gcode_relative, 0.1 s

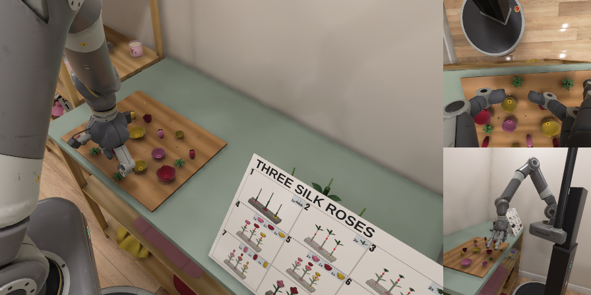R 252 349 76, -7 -3 -100, -34 94 0, 40, tips 0 -33 158, 30 124 157, 0 30 160, -30 123 159. Camera 268 -271 764, 31 60 -74, 91 -42 3

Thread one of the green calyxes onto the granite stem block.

G91 G1 X-1.5 Y-0.4 Z-7.2 A-0.1 B-0.6 C-0.6 S40.2
